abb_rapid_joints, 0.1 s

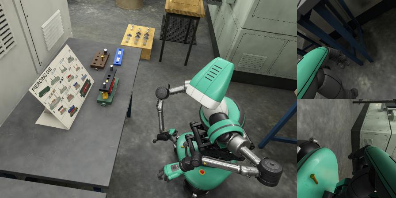R joints 98 15 -129 90 -71 89 -22, 270 -115 396, -74 14 -66, -19 -98 1, 71, tips 15 -13 123, 15 104 124, 6 43 74, -10 40 66, -22 39 60. L joints 68 116 -36 134 89 -48 35, 503 356 750, 0 0 -100, -100 0 0, 54, tips 15 -12 124, 24 -81 126, 6 -82 126, -10 -40 66, -21 -39 59. Torso joints 16. Base. Camera 801 838 1849, -18 -69 -70, -98 14 11
T_ROB_R: MoveAbsJ [98.3,15.3,-129.0,90.2,-71.1,89.2,-21.8], vmax, fine, tool0;
T_ROB_R: g_MoveTo 71.1;
T_ROB_R: Set_thumb [14.9,-12.5,122.9];
T_ROB_R: Set_index [15.4,104.0,124.3];
T_ROB_R: Set_middle [6.4,43.2,74.3];
T_ROB_R: Set_ring [-9.7,39.9,66.2];
T_ROB_R: Set_little [-21.7,39.3,59.8];
T_ROB_L: MoveAbsJ [68.5,116.4,-35.6,133.8,88.7,-48.3,35.2], vmax, fine, tool0;
T_ROB_L: g_MoveTo 54.3;
T_ROB_L: Set_thumb [14.9,-12.0,124.5];
T_ROB_L: Set_index [23.9,-80.9,125.7];
T_ROB_L: Set_middle [5.9,-81.7,125.8];
T_ROB_L: Set_ring [-9.7,-39.9,65.7];
T_ROB_L: Set_little [-21.5,-39.3,59.1];
Set_torso [15.8];
Set_base [0.0,0.0,0.0];

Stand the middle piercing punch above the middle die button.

T_ROB_R: MoveAbsJ [90.3,14.4,-127.3,83.3,-73.4,88.2,-23.5], vmax, fine, tool0;
T_ROB_R: g_MoveTo 71.5;
T_ROB_R: Set_thumb [15.0,-12.3,123.1];
T_ROB_R: Set_index [15.9,106.6,123.4];
T_ROB_R: Set_middle [5.7,42.8,74.7];
T_ROB_R: Set_ring [-9.8,39.8,66.3];
T_ROB_R: Set_little [-21.6,39.3,60.0];
T_ROB_L: MoveAbsJ [68.4,116.3,-35.6,133.9,88.6,-48.3,35.3], vmax, fine, tool0;
T_ROB_L: g_MoveTo 54.4;
T_ROB_L: Set_thumb [14.9,-11.3,124.5];
T_ROB_L: Set_index [23.9,-81.1,125.7];
T_ROB_L: Set_ring [-9.8,-40.3,65.8];
T_ROB_L: Set_little [-21.1,-39.4,58.7];
Set_base [-0.2,0.0,0.0];
